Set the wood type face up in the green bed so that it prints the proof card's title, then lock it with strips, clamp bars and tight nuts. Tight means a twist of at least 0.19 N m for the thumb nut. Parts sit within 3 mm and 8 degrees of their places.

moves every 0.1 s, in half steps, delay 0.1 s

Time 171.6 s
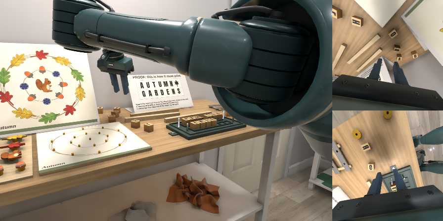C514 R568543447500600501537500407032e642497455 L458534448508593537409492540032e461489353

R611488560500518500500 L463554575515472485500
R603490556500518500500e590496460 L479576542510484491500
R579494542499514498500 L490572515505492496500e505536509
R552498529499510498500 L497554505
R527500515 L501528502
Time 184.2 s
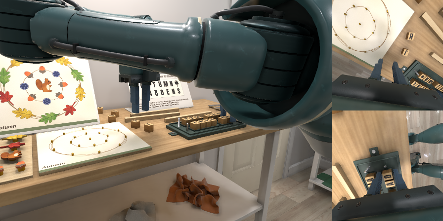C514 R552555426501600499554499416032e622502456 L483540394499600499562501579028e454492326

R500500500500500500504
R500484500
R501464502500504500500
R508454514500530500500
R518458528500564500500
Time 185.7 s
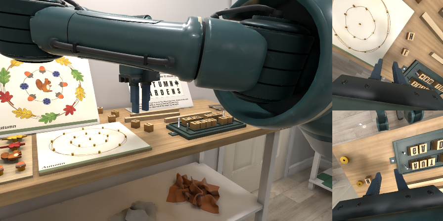C514 R566544447501600500411500455036e640495455 L483540394499600499562501579028e454492326

R528502538500592500500
R528502538500592500500
R528504538500592500500
R526506540500594500500
R526514540500594500500
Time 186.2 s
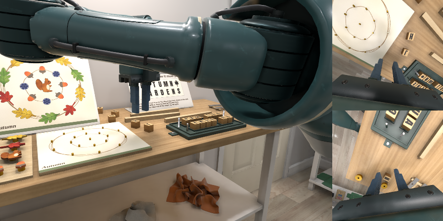C514 R573545457500600499407501537036e648496454 L483540394499600499562501579028e454492325

R526522538500590500500
R519528530500568500500e515504496
R511530518500542500500
R504520507500518500500
hold
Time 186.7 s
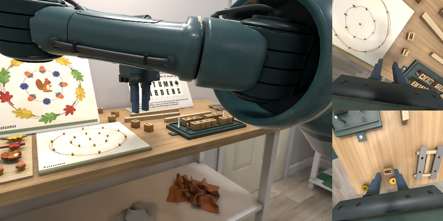C514 R578551465500600499445501584036e653498453 L483540394499600500562501579028e454492326

hold
R500500500502500499500
hold
hold
R500516500500502500500
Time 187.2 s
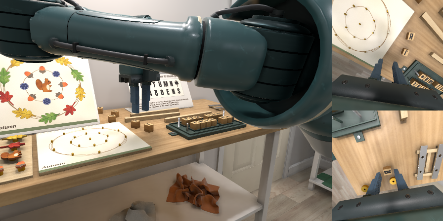C514 R578552465501600500446500584036e653498453 L483540394499600499562501579028e454492326

R500530500
R502532499498502499500
R500520500500502500464
R500510500
R500504500500500500500
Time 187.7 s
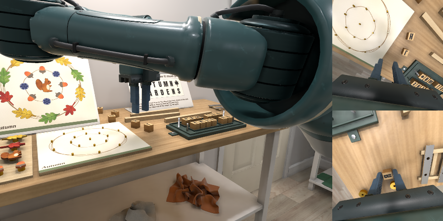C514 R578558465501600500448501585025e653500453 L483540394499600499562501579028e454492326

hold
R500498500
R500478500
R498456499500494500500
R490442486500472500500
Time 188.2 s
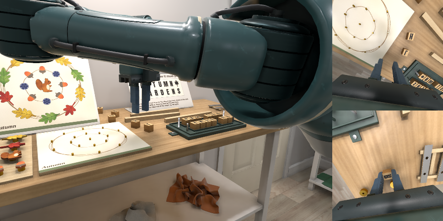C514 R578555465501600499447501585023e653500453 L483540394499600499562501579028e454492326

R479444471500446500500
R468462461500424500500
R465482456500412500500
R461496453499406498500e465490508
R461500453500406500500
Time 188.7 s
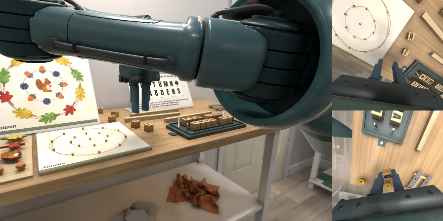C514 R572545456501600500408501540023e647496454 L483540394499600499562501579028e454492326

R461500453498406501500
R464500454498406501500
R464500454500406500500
R461500453500406500500
R461502453500406500500
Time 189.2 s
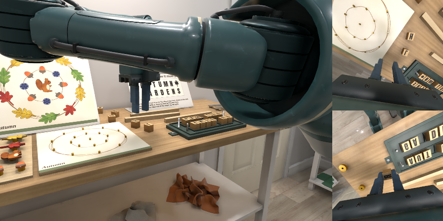C514 R562545444501600500410501456023e637495456 L483540394499600499562501579028e454492326

R461500453500404500500
R462500455498404501500
R461500453498406501500
R463502452500406500500e453496497
R463502452500406500500
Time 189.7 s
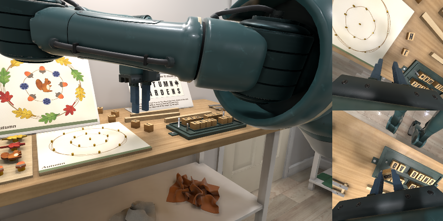C514 R551545431501600500475500403023e623497456 L483540394499600499562501579028e454492326

R462504455500406500500
R465510456498410501500
R474514466498430501500
R481516478500454500500
R491512490500476500500
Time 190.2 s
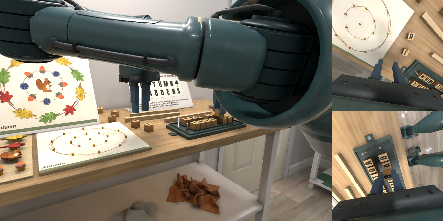C514 R543547421501600500548499412023e611497454 L483540394499600499562501579028e454492326

hold
hold
hold
R500512500492502502500
R500526500487502504500
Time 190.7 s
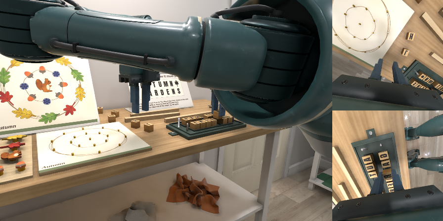C514 R542548420501600500554499416023e609498454 L483540394499600499562501579028e454492326

R500528500488502503500
R499522498
R500512500
R502506506
R500504508
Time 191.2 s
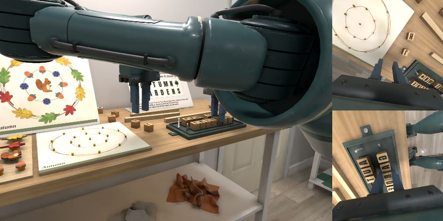C514 R542554420499600493553495415023e612503455 L483540394499600499562501579028e454492326

R502504508502500499500
R501506504510500497500
R500508500516500498500
R500508500513500496500
R500504500506500498500
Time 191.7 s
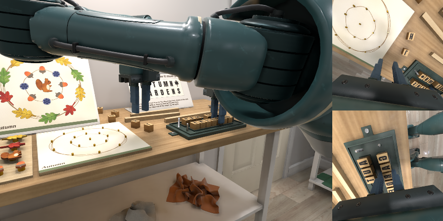C514 R542554420500600499553499415023e610502454 L483540394499600500562501579028e454492325

hold
hold
R500500500
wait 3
R500500500500500500515 L500470500
R500498500500500500509 L497440505501496502503
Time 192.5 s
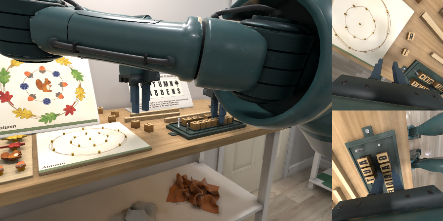C514 R542554420500600500553500415023e609502454 L483539394499600499562501579028e454492326

R500478500 L482428526506474507500
R500458500 L462436550509450510500
R500446500 L444460574515430515500
R500446500 L433484586519416515500e512480551
R500464500 L428498591525412516500e514482548
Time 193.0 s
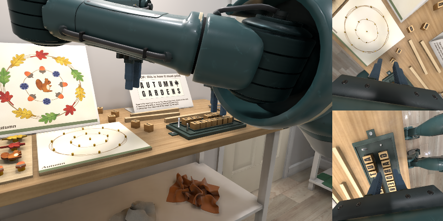C514 R542547420500600500553500415032e609498454 L476525404492600504534499594031e455486332

L428500591529412515500e515490552
L428502591532412511500
L428502591536412510500
L428502591538414510500
L428500591542416509500
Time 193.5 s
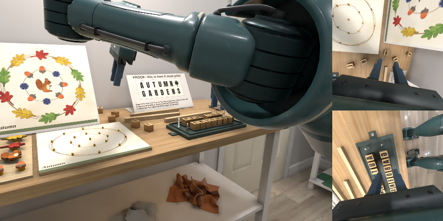C514 R542542420500600500553500415032e609496454 L455524431470594517451470582031e460483346

L428502591547418505500
L428502591551420504500
L428508591552422502500
L432518588552428500500
L447544567544444500500
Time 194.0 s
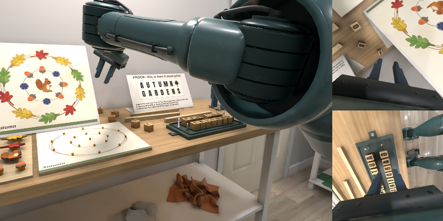C514 R542543420500600500553500415032e609496454 L437524455452584527415448511031e468487364

L465570543530464502500
L481586522515482502500
L492590509
L498576501502500501500
L499556498
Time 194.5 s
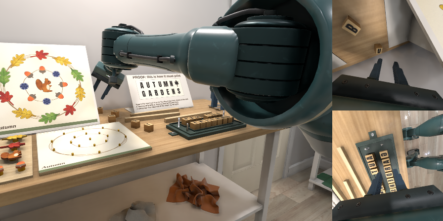C514 R542543420500600500553500415032e609496454 L430542464446579530416449481031e474497373

L500528500
hold
hold
L502502499
hold
L500500500
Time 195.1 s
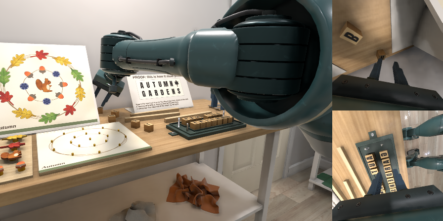C514 R542543420500600500553500415032e609496454 L430548464446578531416449481031e473501373

L500500500
L507508502500506500500
L513518501500510500500
L508528500
L502532499
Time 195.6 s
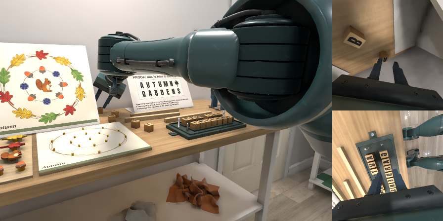C514 R542543420500600500553500415032e609496454 L432550464447578533415449485031e472501371

L499532498
L498518501
hold
hold
hold
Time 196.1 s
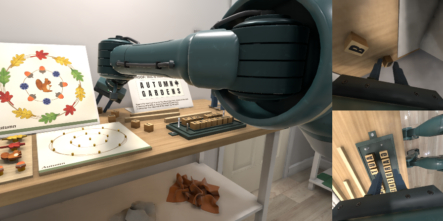C514 R542543420500600500553500415032e609496454 L432554464448578533415449485031e472504371

L500502500
L500504500
L500506500
L500508500
L500500500
hold
